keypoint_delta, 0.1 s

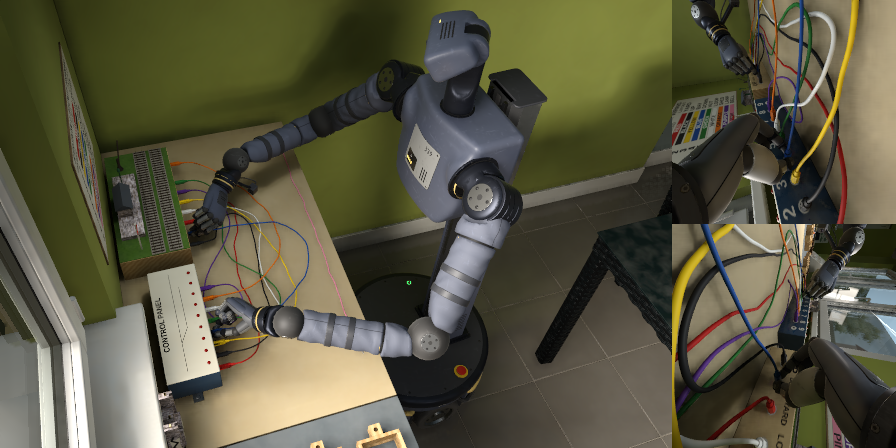R -320 1367 1139, -76 57 -30, 32 -7 -94, 0, tips 17 38 123, 16 57 125, 7 45 63, -10 42 56, -22 42 51. L -218 1369 829, -77 58 -26, 31 -1 -95, 0, tips 15 -38 123, 17 -57 125, 7 -45 63, -10 -42 56, -22 -42 51. Base. Camera 1413, 4 76 65, 100 -5 0

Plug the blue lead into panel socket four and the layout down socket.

R489504498500498501500498501t503532483i507467482m500500500r500499500l500500500 L493501496500500498500500497t505467482i506534480m500500500r500501501l501501501 B500500500
